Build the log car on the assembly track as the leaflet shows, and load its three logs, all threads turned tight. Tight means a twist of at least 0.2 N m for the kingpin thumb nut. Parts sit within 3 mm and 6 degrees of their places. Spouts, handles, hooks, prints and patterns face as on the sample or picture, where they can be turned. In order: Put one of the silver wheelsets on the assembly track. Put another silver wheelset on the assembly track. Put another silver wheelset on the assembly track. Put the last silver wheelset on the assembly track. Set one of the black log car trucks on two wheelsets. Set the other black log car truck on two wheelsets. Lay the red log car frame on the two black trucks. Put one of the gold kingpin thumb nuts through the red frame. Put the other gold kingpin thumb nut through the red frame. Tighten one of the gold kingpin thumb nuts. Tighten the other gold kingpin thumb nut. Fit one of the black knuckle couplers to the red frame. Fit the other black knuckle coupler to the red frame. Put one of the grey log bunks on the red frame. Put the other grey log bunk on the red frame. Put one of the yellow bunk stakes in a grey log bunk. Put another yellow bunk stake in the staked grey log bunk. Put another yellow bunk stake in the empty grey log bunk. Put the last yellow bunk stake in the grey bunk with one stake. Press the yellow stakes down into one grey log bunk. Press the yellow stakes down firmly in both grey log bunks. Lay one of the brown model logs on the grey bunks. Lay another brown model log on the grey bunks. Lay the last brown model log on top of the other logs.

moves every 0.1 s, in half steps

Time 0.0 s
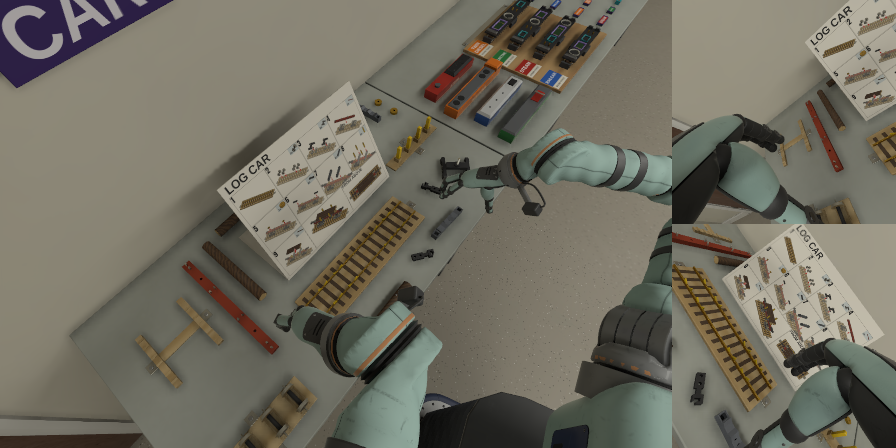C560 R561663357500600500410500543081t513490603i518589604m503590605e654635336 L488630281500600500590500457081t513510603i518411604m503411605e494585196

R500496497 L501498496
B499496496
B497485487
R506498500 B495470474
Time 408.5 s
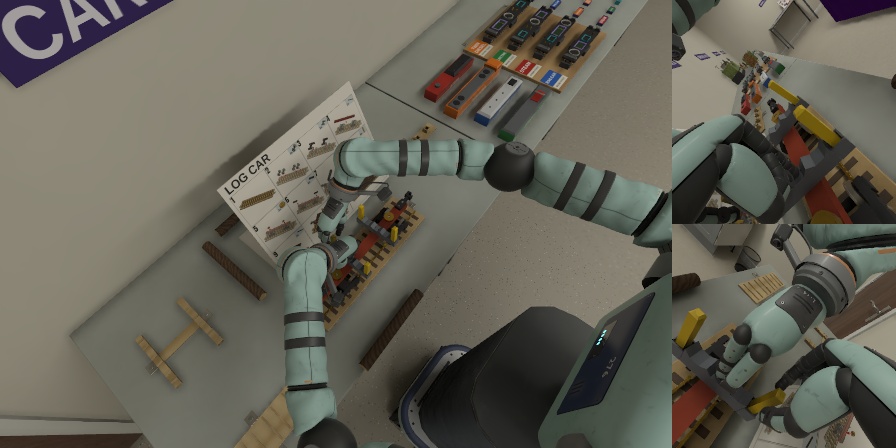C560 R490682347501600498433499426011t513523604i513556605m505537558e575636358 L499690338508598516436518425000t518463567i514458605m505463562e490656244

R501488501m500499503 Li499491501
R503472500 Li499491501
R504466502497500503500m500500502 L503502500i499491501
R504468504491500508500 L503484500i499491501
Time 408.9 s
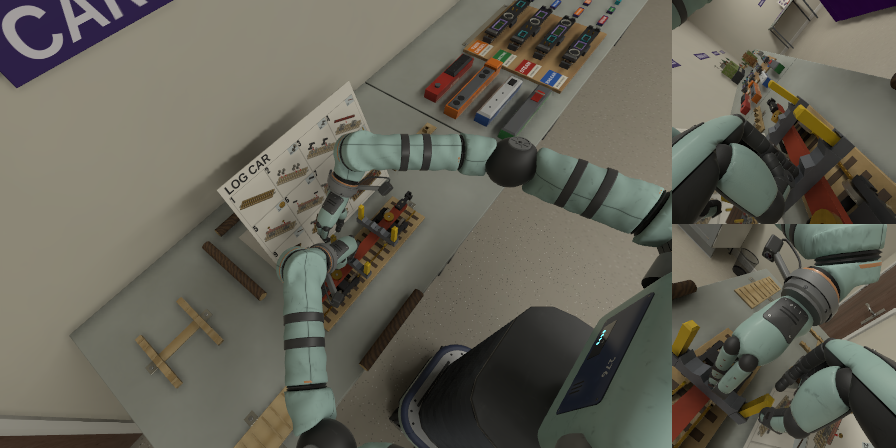C560 R490677347499600496433497426011t513522604i513557605m505536561e576634359 L499690338508598516436517425000t518463567i514455606m505463562e490656244

R506470503487498515500m500501501 L510466496i499493501
R510470502484496518500m500501501 L519452488499502499500i500502499
R510478499487498515500m500501501 L531446477497502497500i501506499
R506488497 L540442469496502496500i501505499
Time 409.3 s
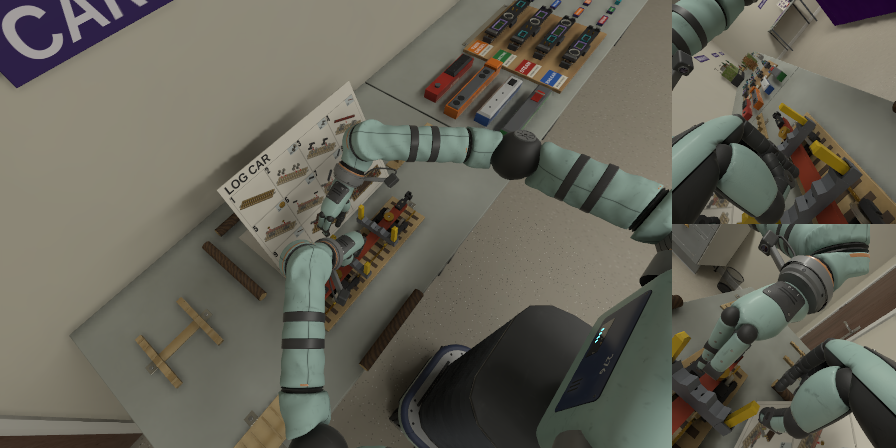C560 R490672348489598487435483426012t513522604i513557605m505536562e580636364 L503680335510599514436517425000t518463567i514458605m505463562e487652242

L538450468
L528464474497500497500
L518478487i500501500
hold
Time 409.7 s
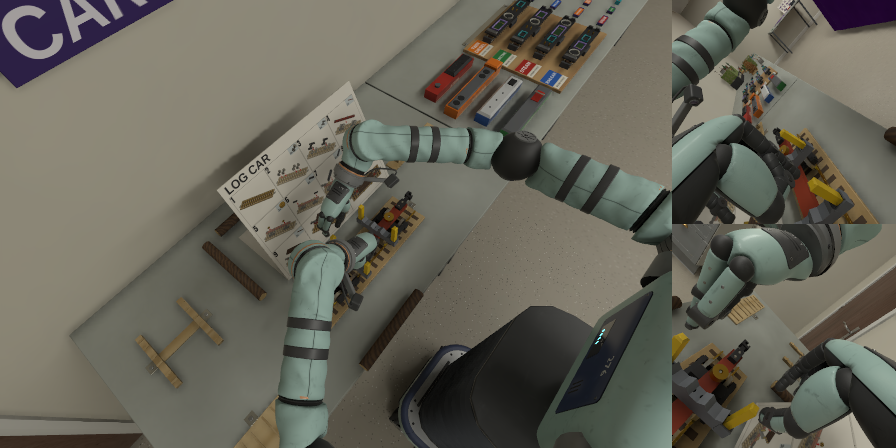C560 R490672348489598486435482426012t513522604i513557605m505537562e580636364 L508673330511599513436517425000t518463567i515460605m505463562e485648238

L504496499499502499500
hold
hold
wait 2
R504498499
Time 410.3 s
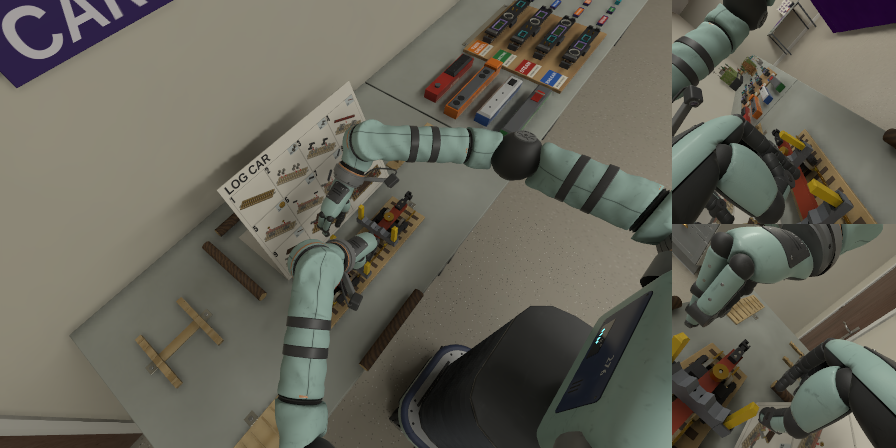C560 R490672348489598486435483426012t513522604i513557605m505537562e581636364 L508673330512599512435517426000t518463567i515460605m505463562e485648238

R507498499
R507496499
L503498500
hold
hold
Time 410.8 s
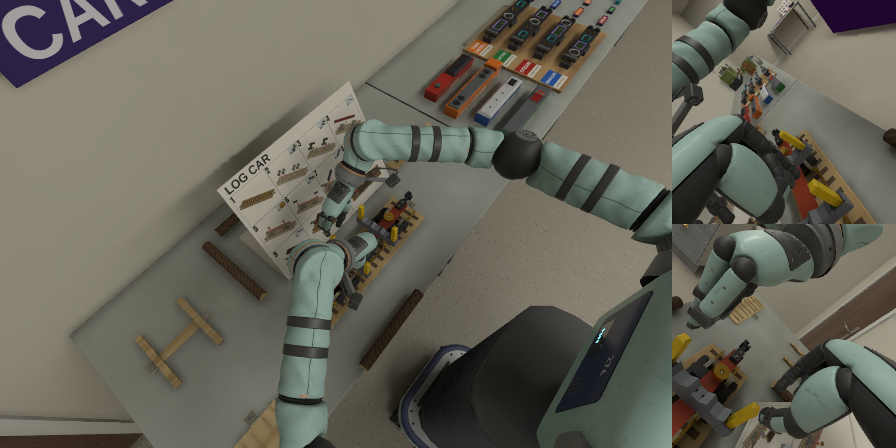C560 R491672348489598486435482426012t513522604i513557605m505537562e581636365 L508673330512599512435517426000t518463567i515460605m505463562e485648238

Ri500501500
Rt515507500i500512500m500499505
Rt534521493i500531497m498512530
Rt542537480i503551485m496550543
Rt529548467i507548479m498586520
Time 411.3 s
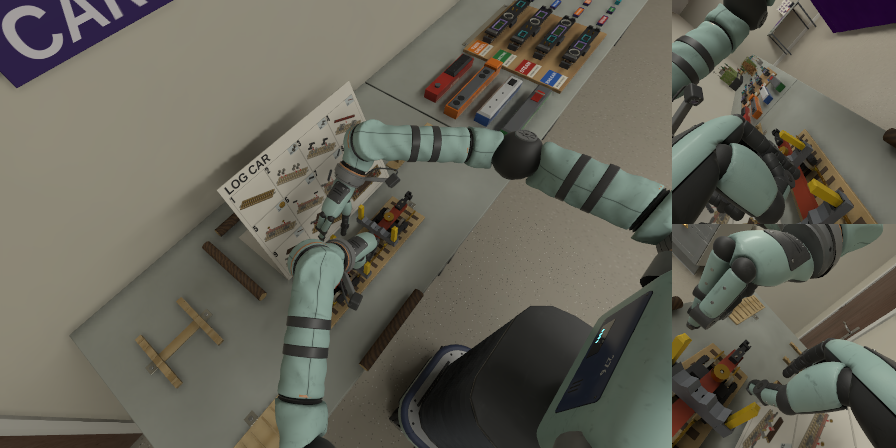C560 R491672348489598486435482426015t545539599i513587603m503547593e581636365 L508673330512599512435517426000t518463567i515460605m505463562e485648238

Rt504547464i508530482m500577497
Ri507513490
Rt493512490m501512492
Rt495501501i498491509m500495504
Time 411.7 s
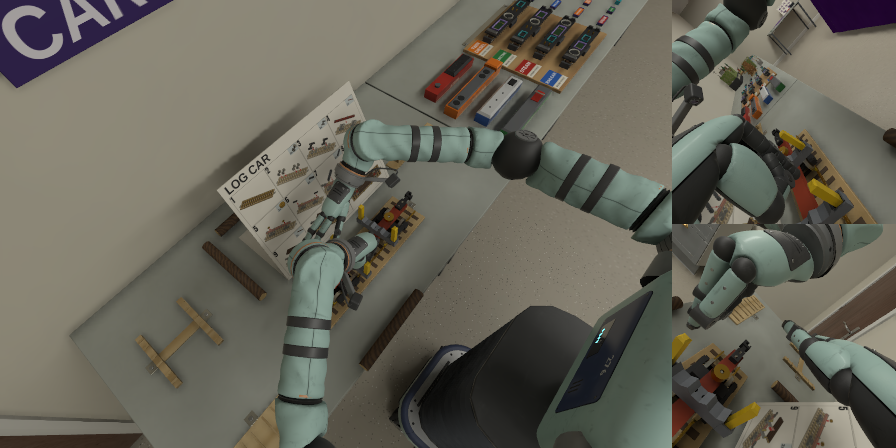C560 R491672348489598486435483426024t552584564i522618585m503623591e581636365 L508673330512599512435517426000t518463567i515460605m505463562e485648238

Rt495488509i492465521m500460515
Rt487476511i493439521m501425498
Rt478466505i496440511m502425472
Rt474465495i500455500m502454458
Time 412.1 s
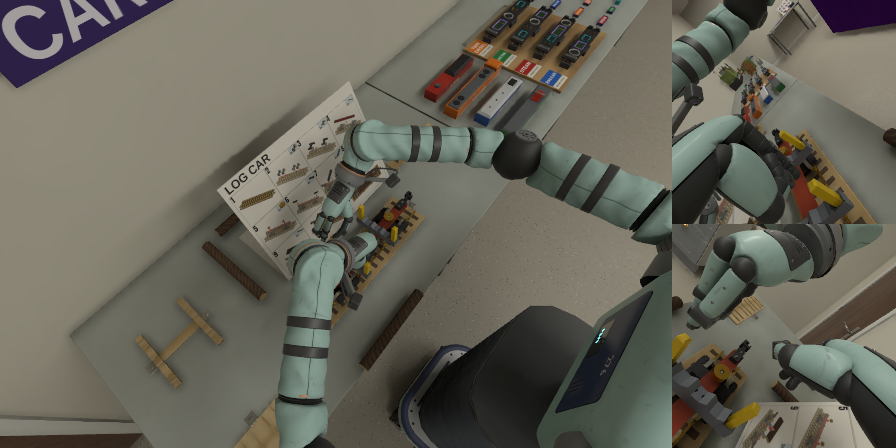C560 R491672348489598486435482426000t542569575i514574608m504565601e581636365 L508673330512599512435517426000t518463567i515460605m505463562e485648238

hold
Rt490486495
Rm500500496
R503500497i500498499 L501498499
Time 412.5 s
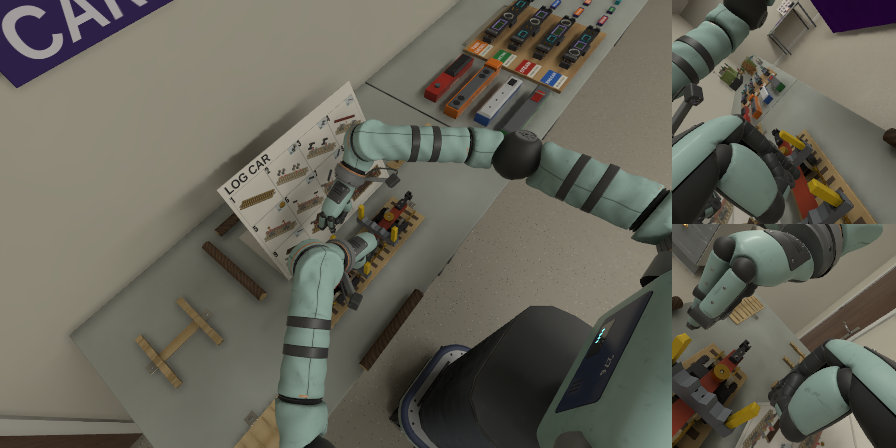C560 R491672348489598486435482426000t520539568i515542605m505537563e581636365 L508673330512599512435517426000t518463567i515460605m505463562e485648238

R501510499500498500500t498498499 L500506497501498501500
R499518501i500499500 L500514497
R500520500 L500514497
R501520499t499499500 L501512499
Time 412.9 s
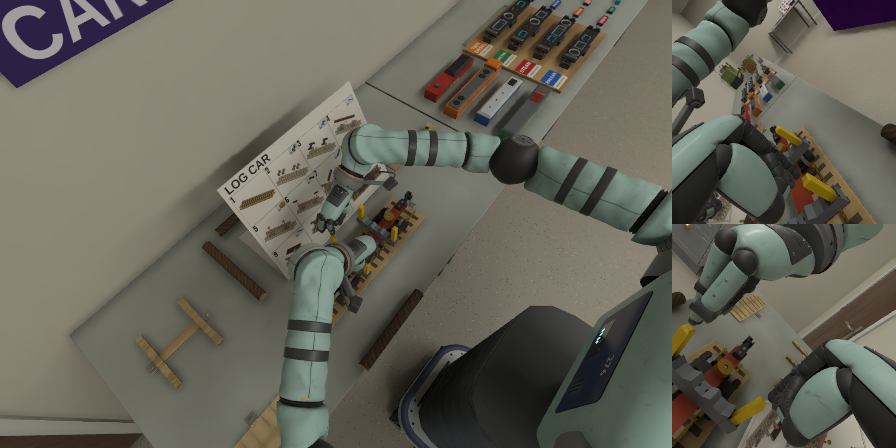C560 R490676348489598486436483425000t518538567i515541605m505537563e580638363 L508676330511599513436517425000t518463567i515460605m505463562e486650237

R503514497 L504510502
R504510496 L506510503
R505508493 L508510503
R503510492 L507510505
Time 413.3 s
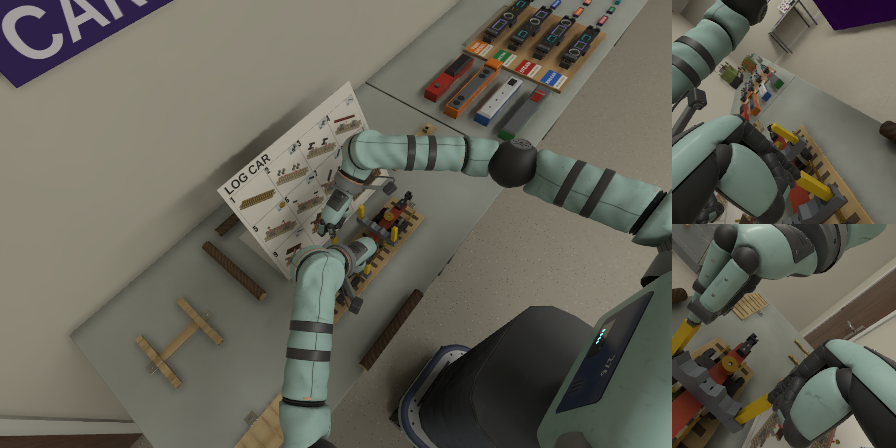C560 R490679347489598486436482425000t518537568i515540605m505537563e580640363 L509678330511599513436517425000t518463567i515460604m505463562e486651237

R500512494 L504512504
R500512500 L503514503
R501510501 L501512501
R504508502i499501500 L499506499
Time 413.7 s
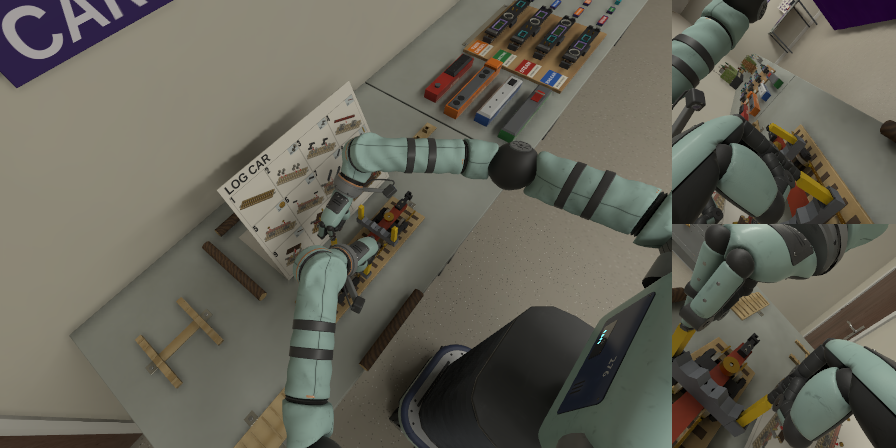C560 R490680346489598486436482426000t518537568i515539604m505537563e579640362 L509680331511598513436517425000t518463567i515461604m505463562e487652238

R507496505 L496494496499500501500
R505482506 L495480494i499498501
R504466504i499502501 L497466494
R506458500 L502460496
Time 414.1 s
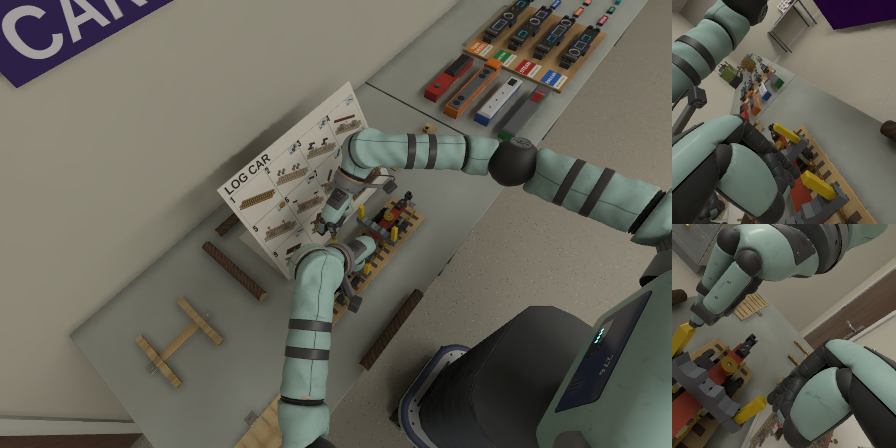C560 R490678347489598486436483425000t518537568i515538604m505537563e580639363 L508677330511599512436517425000t518463567i514459605m505463562e486649237

R507472496i500501501 L506472497i500501500
hold
L503496500
hold
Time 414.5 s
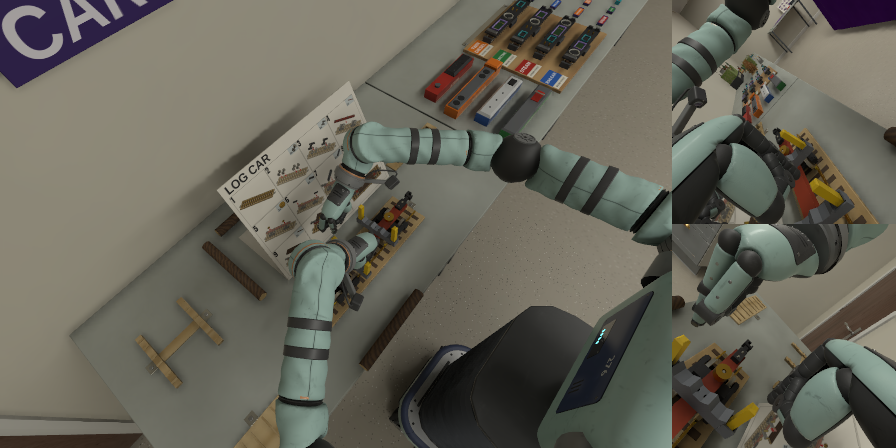C560 R490673347489598486436483425000t518537568i515539604m505537563e580637364 L508673330511599513436517425000t518463567i515460604m505463562e485648238

Li500499500
hold
R504496499
hold
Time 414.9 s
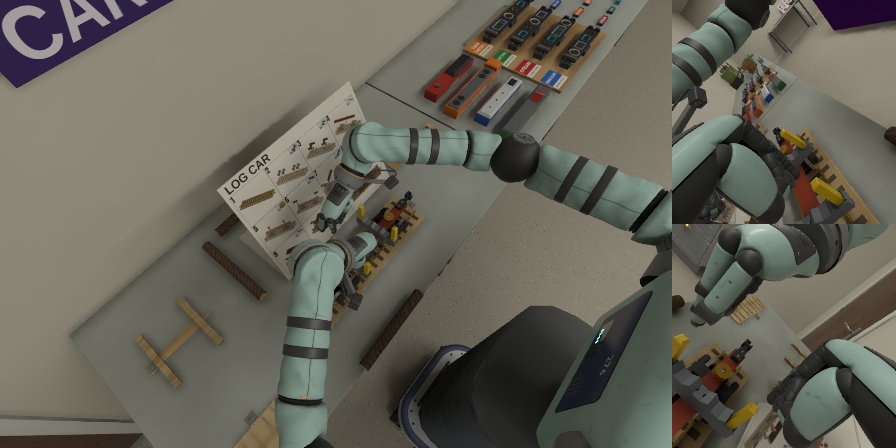C560 R490674347489598486436483425000t518537568i515539604m505537563e580637364 L508673330511599513436517425000t518463567i515460604m505463562e485648238

hold
R506496500 L506496503
R514494512 L515496513
R526494525e518496519 L527496527
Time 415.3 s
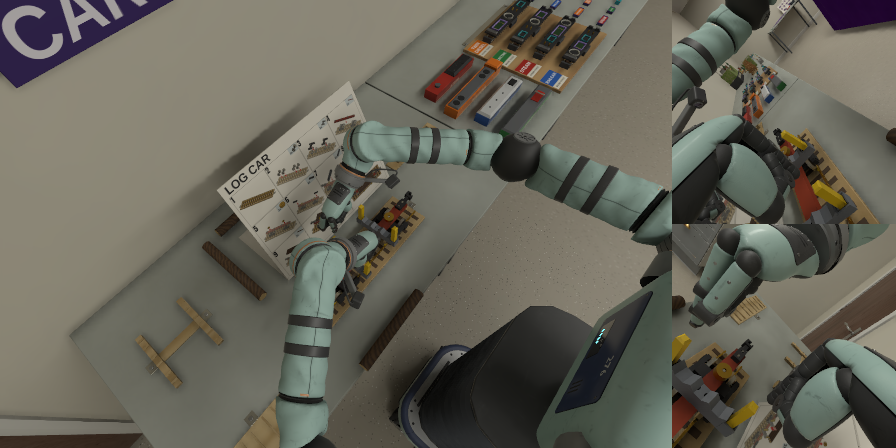C560 R491673348489598486436483425000t518537568i515539604m505537563e581637365 L509673331511599513436517425000t518463567i515460604m505463562e485648239

R540494544e533496530 L542494546
R551490556 L553492558
R554490559 L557492562
R551492553 L554492559
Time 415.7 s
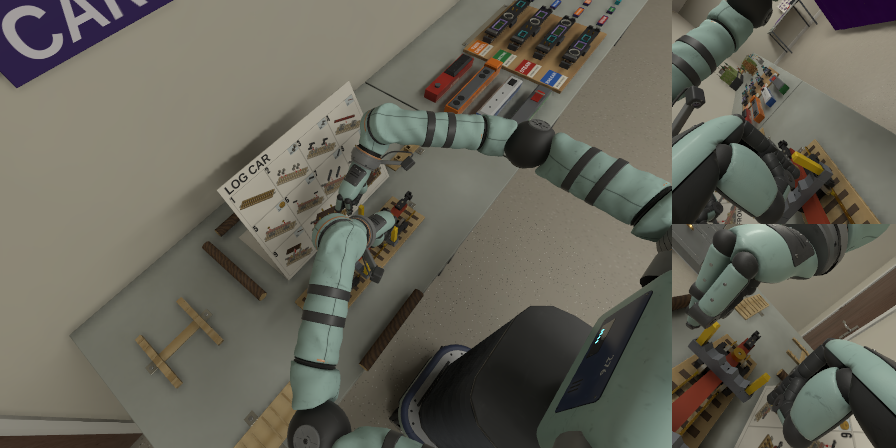C560 R501672360489598486436482426000t518537568i515539604m505537563e590637373 L519672343511599512436516425000t518463567i515460604m505463562e489647251

R541492542 L543492544
R527492527 L528494528
R512496510 L514496512
R504496502
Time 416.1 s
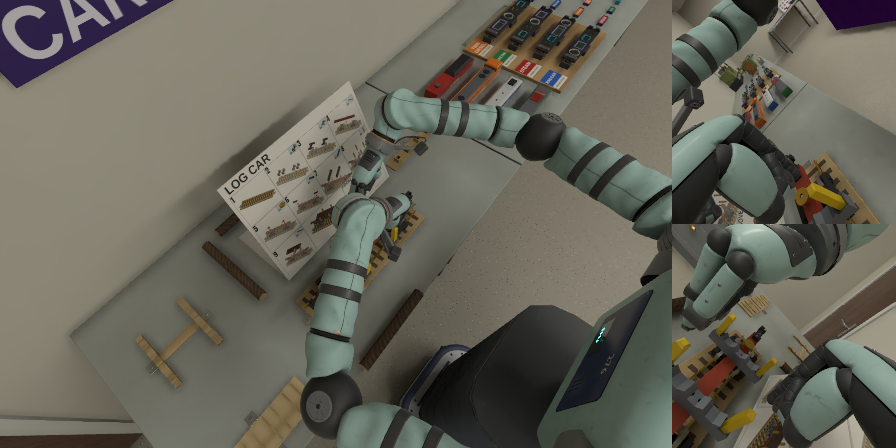C560 R507671367489598486436482426000t518537568i515539604m505537563e595637376 L526671351511599512436516425000t518463567i515460604m505463562e492646259

hold
hold
hold
hold
R502498496
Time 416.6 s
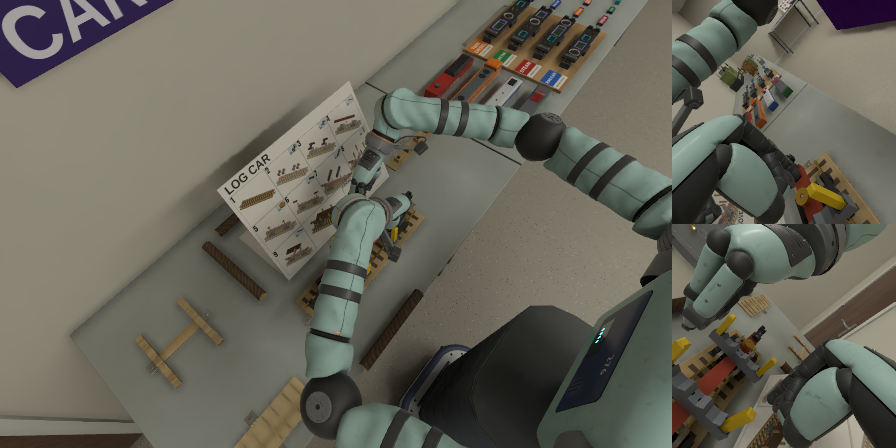C560 R507671367489598486436482425000t518537568i515539604m505537563e595637376 L526671351511599512436516425000t518463567i515460604m505463562e492646259

hold
hold
hold
R500510500501500501500 L496506498
R499522501 L492516497501500499500
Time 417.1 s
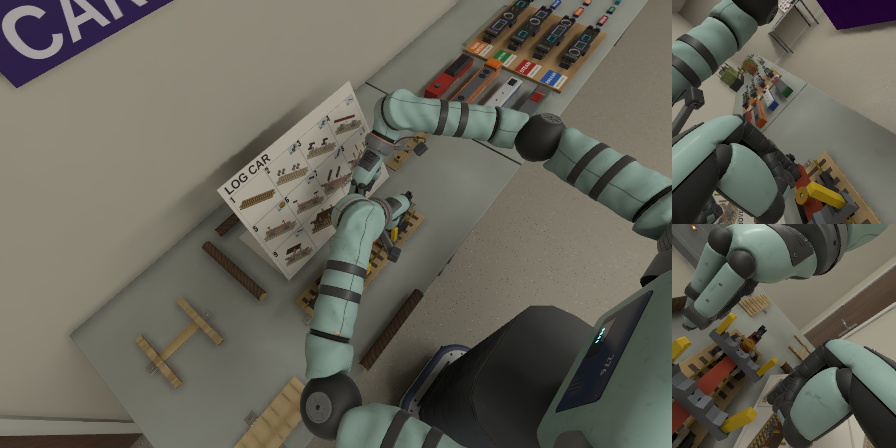C560 R506672367489598487436483425000t518537568i515539604m505537563e595638376 L525672351511599513436516425000t518463567i515460604m505463562e492646259

R499526501 L494518497
R500524500 L497514497
R502516496 L503512497
R505510493 L507510496
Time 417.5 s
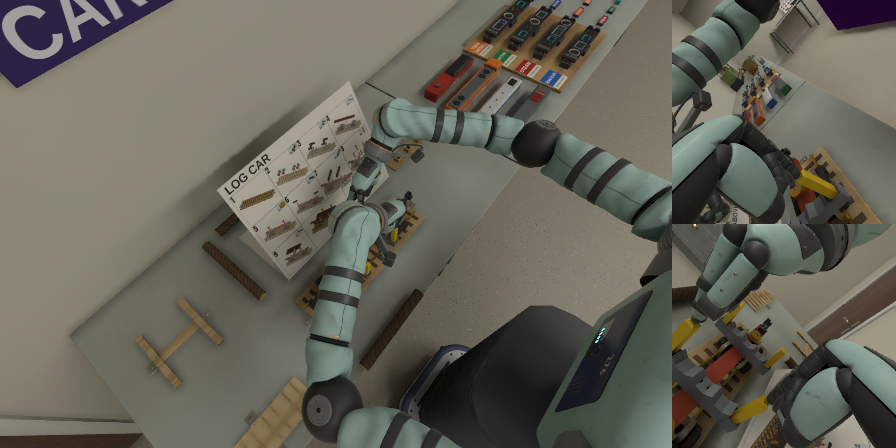C560 R506678367489598487436482425000t518537568i515539604m505537563e595641375 L524676351511598513436517425000t518463567i515460604m505463562e492649258

R505508490 L509512495
R503510489 L509514495i499497501
R500512492 L506518497
R497512497 L503518500
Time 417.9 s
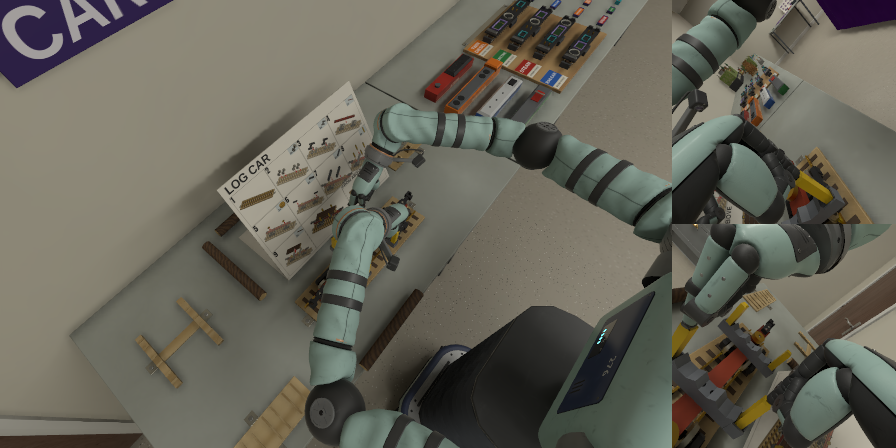C560 R506679365488598487436482425000t518537568i515538604m505537563e595642375 L526679350511598513436518425000t518463567i514458605m505463562e493651258

R499512501i499502501 L501514501
R501508501 L500508500
R504496504i499503501 L497496497i500499500
R505482506i499504501 L493482495
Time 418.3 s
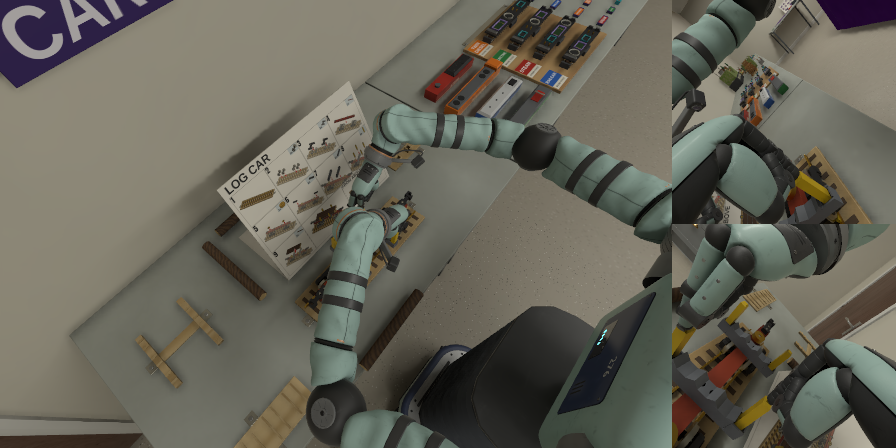C560 R506679365488598487436482425000t518537568i515539604m505537563e595642375 L526679350511598513436517425000t518463567i514458605m505463562e493651257

R504466504i499504501 L496468496
R504458499i500501500e498472504 L502460496i500501500
R503470494i500499500e496480501 L504470496i500500501
R504486496 Li500501500
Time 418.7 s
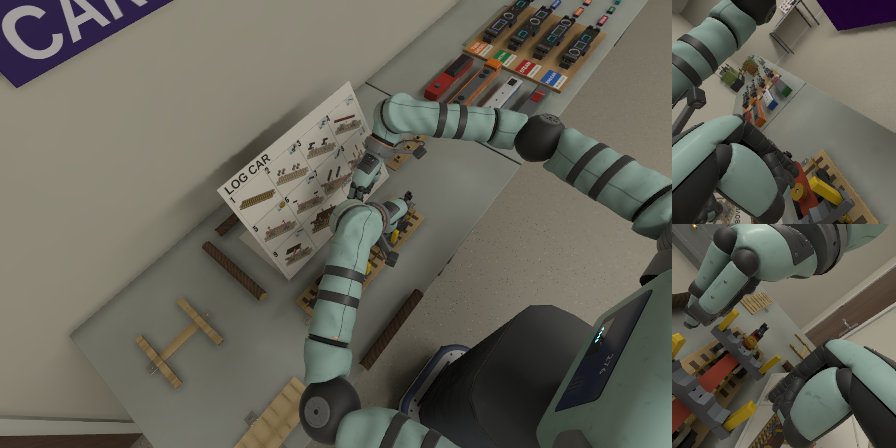C560 R506673366488598487436483425000t518537568i514541605m505537563e596638376 L525673350511598513436517425000t518463567i514457605m505463562e492648257

R503496497 Li500502499
hold
hold
hold
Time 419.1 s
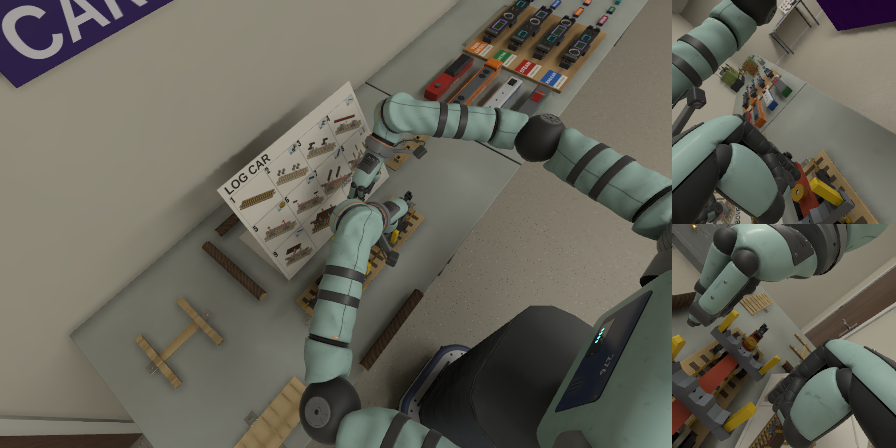C560 R506673366489598487436482425000t518537568i514540605m505537563e596638376 L525673350511598513436517425000t518463567i515462604m505463562e492648258

R504508496 L503508497i500499501
R504520496 L504518499
R504522496 L503522500
R503520497 L501520499i500499500
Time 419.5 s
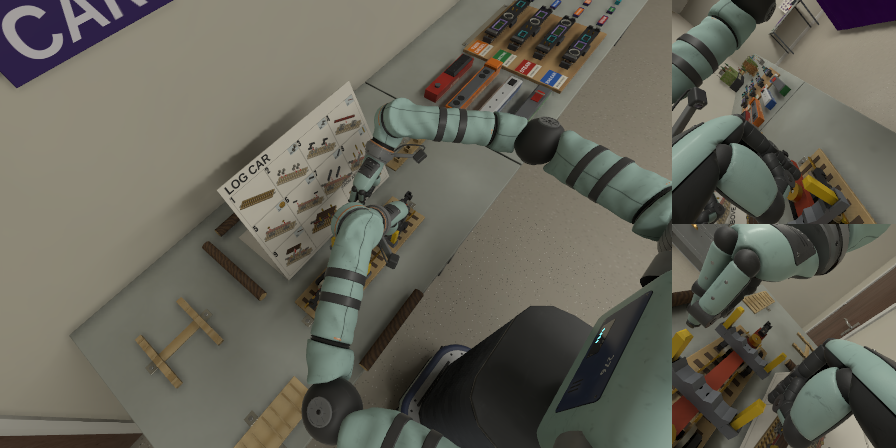C560 R507677366489598487436482425000t518537568i514540605m505537563e596640376 L525677350511598513436517425000t518463567i515461604m505463562e492650258

R501514499 L503514500
R500510497 L504508502
L504504502i500501500
R503500500 Li499500500
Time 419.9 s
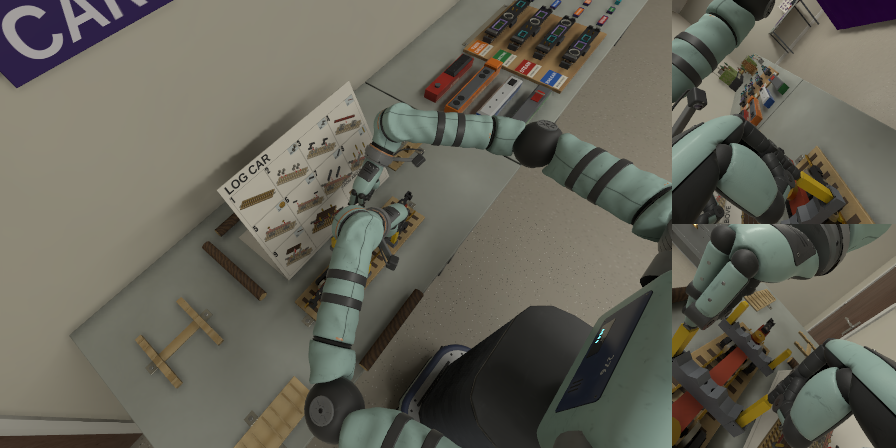C560 R507679366488598487436482425000t518537568i514540605m505537563e596641376 L526679350511598513436517425000t518463567i515461604m505463562e493651258

L503500500
R501502501 L504500502
Li500498501
Li499496502
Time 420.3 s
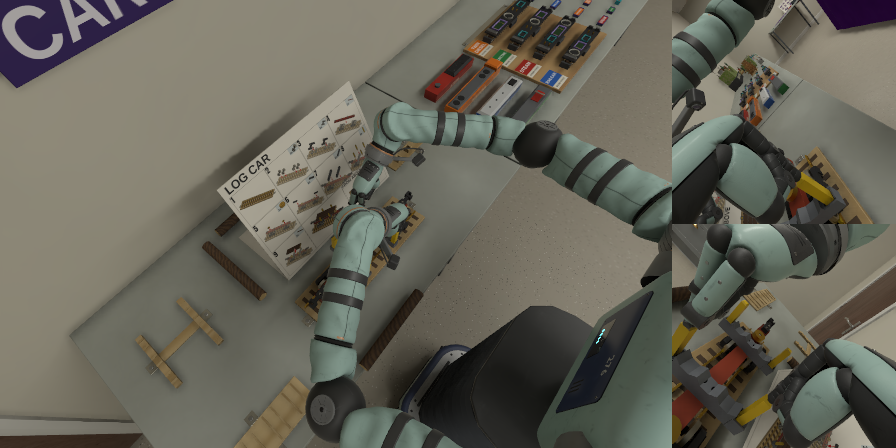C560 R507680366488598487436482425000t518537568i514540605m505537563e596641376 L526679351511598513436517425000t518463567i515463604m505463562e493651258

L501498499i499497501
Li499497501
Ri500501500
R501500499 L500496497i499496501
L499492496
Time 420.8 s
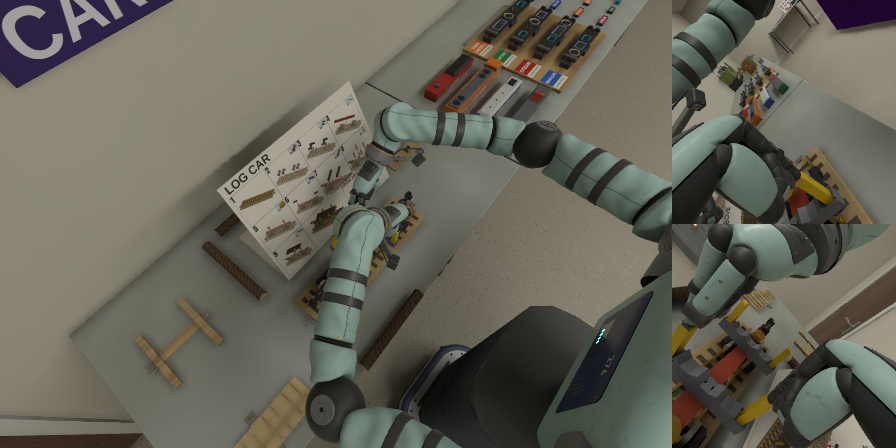C560 R507680366488598487436482425000t518537568i515539604m505537563e595641376 L526679351511598513436517425000t518463567i515461604m505463562e493651258

L499492496
L499496496i499496501
L500502494i500498501
R503500497 L502506496
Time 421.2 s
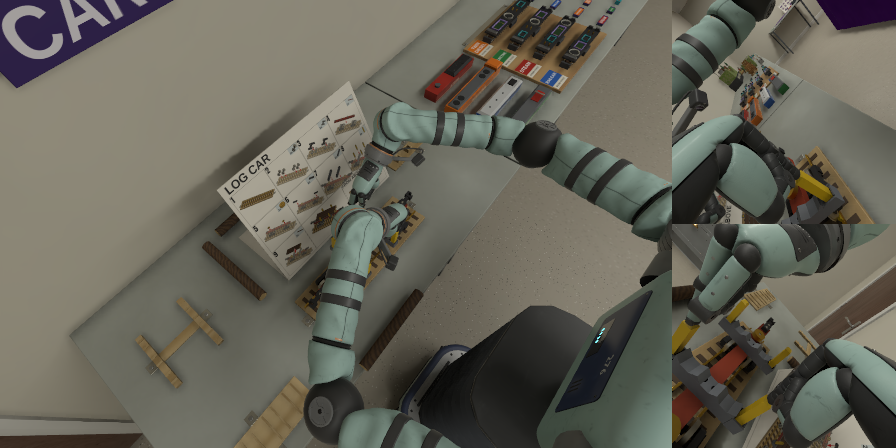C560 R506680366488598487436482425000t518537568i515539604m505537563e595641376 L525679350511598513436517425000t518463567i514460604m505463562e493651257

R503502497 L503506500
R500504497 L503506503
R499506496 L503506503i499500500
R499504496 L504504502
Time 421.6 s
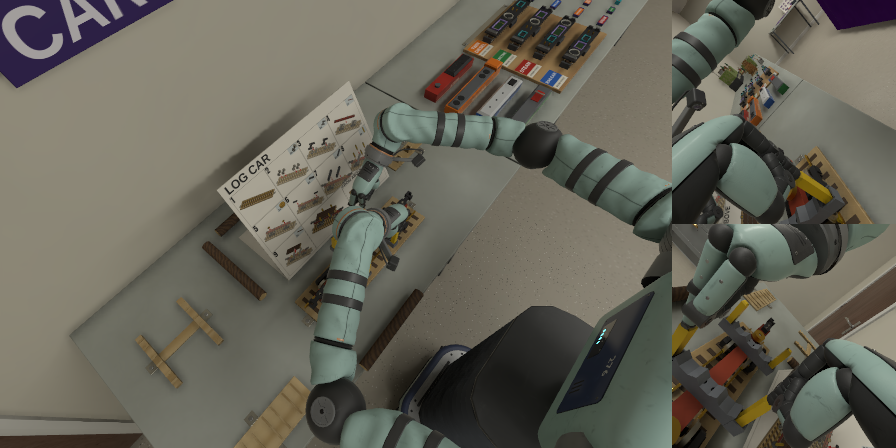C560 R506680366488598487436482425000t518537568i515537604m505537563e595642375 L526680350511598513436518425000t518463567i515460604m505463562e493652258

R499504496i499506502 L504504502
R499504496 L503504503
R499504496i499504501 Li499497501
Ri499505501
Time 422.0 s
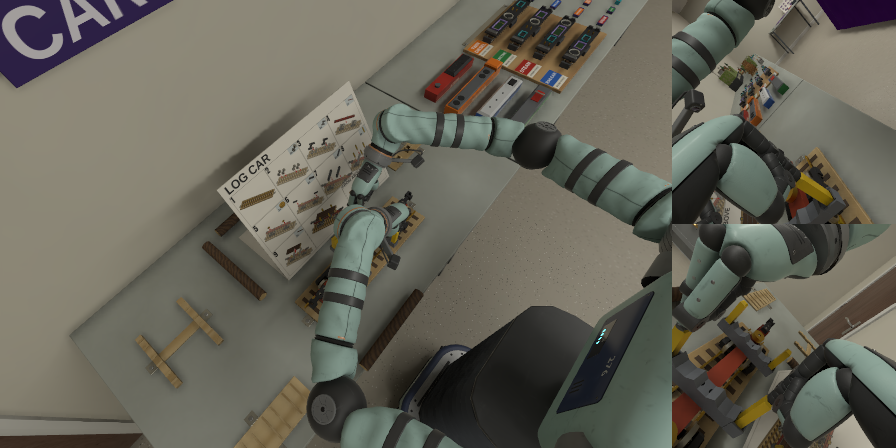C560 R506680365488598487436482425000t518537568i515539604m505537563e595642375 L527680351511598513436518425000t518463567i515462604m505463562e494652259

Li499496501
R501504499
Li499496501
R500504497 L503504500
hold
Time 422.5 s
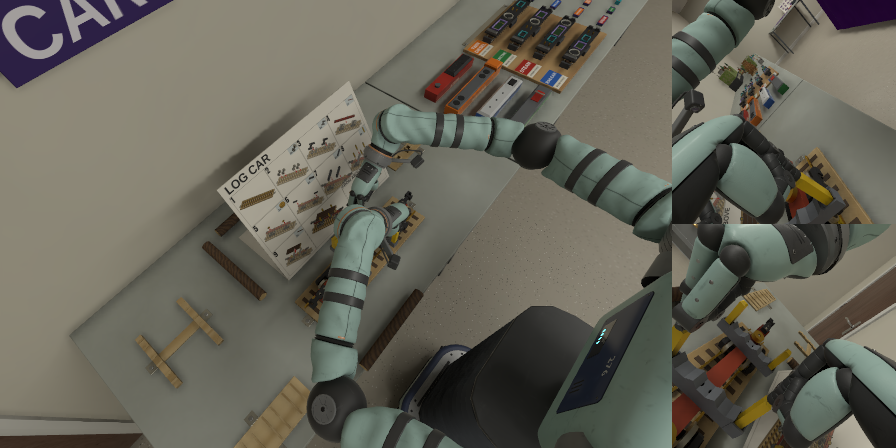C560 R506680365488598487436482425000t518537568i515538604m505537563e595642375 L527680351511598513436517425000t518463567i515462604m505463562e494652259

R500504497i499506502
hold
R503504500i499507502 L499504499i499495502
R506504503i499507502 L497504497
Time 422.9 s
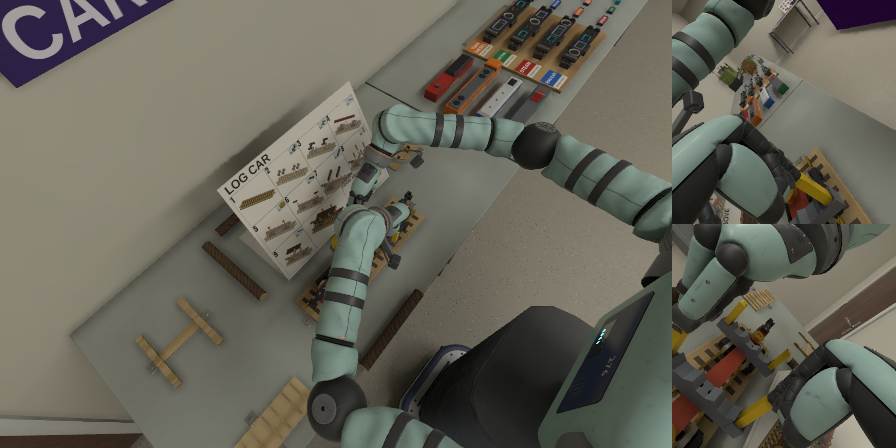C560 R506680365488598487436482425000t518537568i515540604m505537563e595642375 L527680351511598513436518425000t518463567i515462604m505463562e494652259

R504504504 L496504496i499494502
R504504504i499506501 L496504496
L496504496
hold
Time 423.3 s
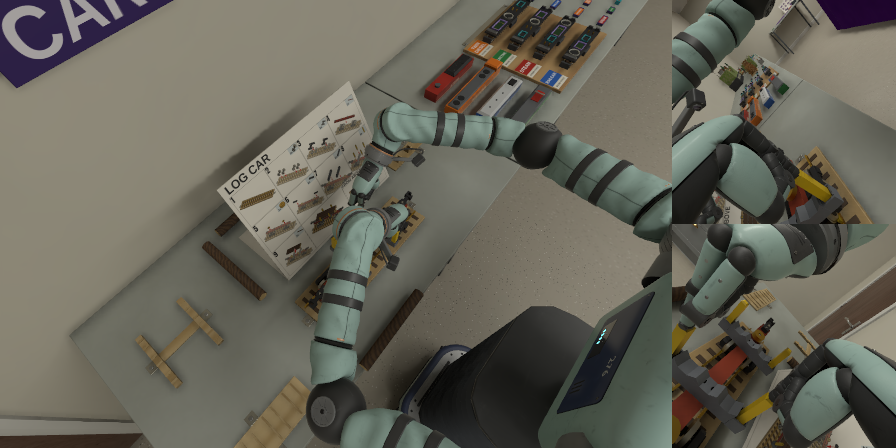C560 R506680366488598487436482425000t518537567i514542605m505537563e595642375 L526679350511598513436518425000t518463567i514458605m505463562e493652258

hold
Ri499503500
Li500499500
R503506500501500499500
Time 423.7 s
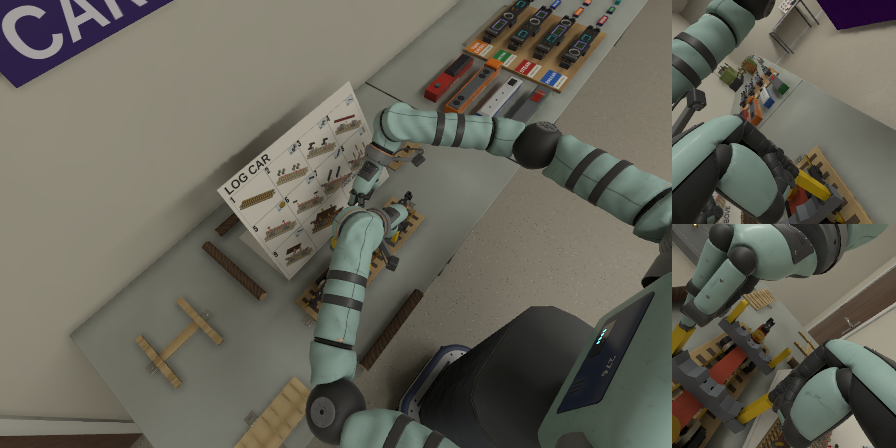C560 R506680366488598487436482425000t518537567i514541605m505537563e595642375 L526679350511598513436518425000t518463567i514457605m505463562e493652258

R504506502 L499506496
Ri499504500 Li499497501
R503506503i499504500 L497506497
Ri499504500
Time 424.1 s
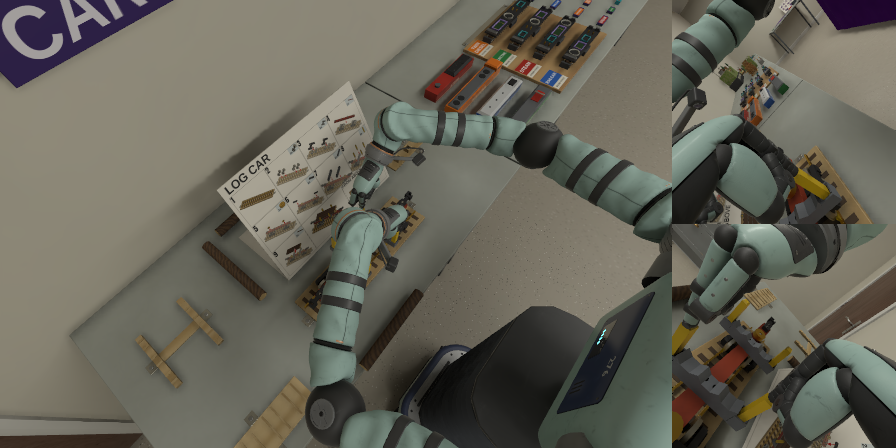C560 R507680367489599487436483425000t518537567i514541605m505537563e595641375 L525679350512598514436518425000t518463567i514455606m505463562e493652257

Ri499504500 L499506499i500501500
Ri499504500 Li500502499
Ri499505500 Li500503499
hold
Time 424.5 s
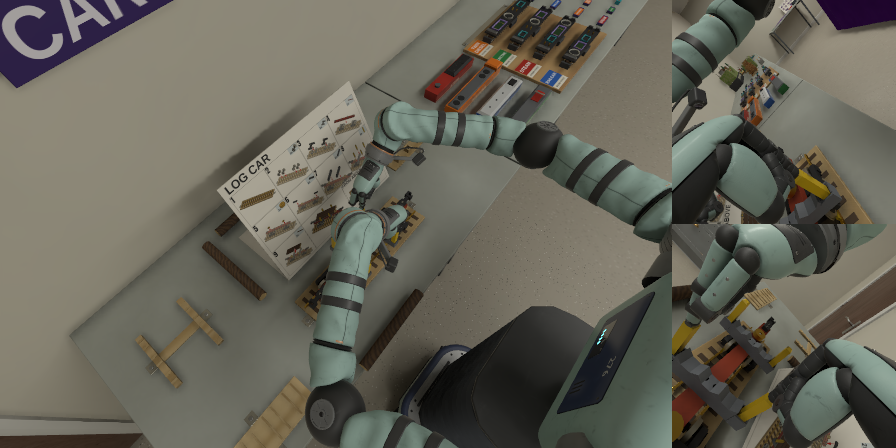C560 R507680367489599487436483425000t518537567i514541605m505537563e595641375 L525679350512598514436518425000t518463567i514457605m505463562e493652257

R501504499 L500504497
R501502499i499505501 L499502496
R501494499 L499496499i500502500
R501486499i499506501 L500486500
